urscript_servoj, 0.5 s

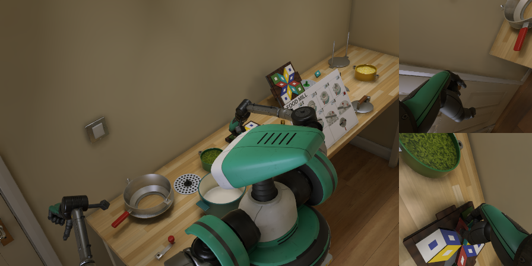R joints 97 56 -103 63 83 -56 -21, 612 -472 47, -16 -44 -88, 87 36 -34, 0, tips 15 41 124, 16 63 125, 6 44 70, -10 40 62, -21 39 56. L joints 96 83 -73 104 66 -69 -1, 538 468 247, 12 44 -89, -97 25 0, 36, tips 15 -12 124, 15 -81 126, 6 -44 74, -10 -40 66, -21 -39 60. Torso joints 238. Base. Camera -488 584 1245, 65 -47 -60, -65 -75 -12
servoj([1.6847, 0.9699, -1.7900, 1.0969, 1.4549, -0.9743, -0.3625]) # right
rq_move(255) # right
set_thumb([0.015, 0.041, 0.124]) # right
set_index([0.016, 0.063, 0.125]) # right
set_middle([0.006, 0.044, 0.070]) # right
set_ring([-0.010, 0.040, 0.062]) # right
set_little([-0.021, 0.039, 0.056]) # right
servoj([1.6670, 1.4518, -1.2732, 1.8104, 1.1559, -1.1996, -0.0217]) # left
rq_move(160) # left
set_thumb([0.015, -0.012, 0.124]) # left
set_index([0.015, -0.081, 0.126]) # left
set_middle([0.006, -0.044, 0.074]) # left
set_ring([-0.010, -0.040, 0.066]) # left
set_little([-0.021, -0.039, 0.060]) # left
set_torso([0.238])
set_base([0.000, 0.000, 0.0000])

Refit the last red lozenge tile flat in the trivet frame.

servoj([1.7004, 0.9667, -1.7870, 1.1344, 1.4328, -0.9966, -0.3194]) # right
set_thumb([0.016, 0.053, 0.119]) # right
set_index([0.018, 0.051, 0.121]) # right
set_middle([0.006, 0.044, 0.065]) # right
set_ring([-0.009, 0.041, 0.057]) # right
set_little([-0.021, 0.040, 0.052]) # right
set_thumb([0.015, -0.011, 0.124]) # left
set_little([-0.021, -0.039, 0.059]) # left
set_base([0.000, 0.000, -0.0001])
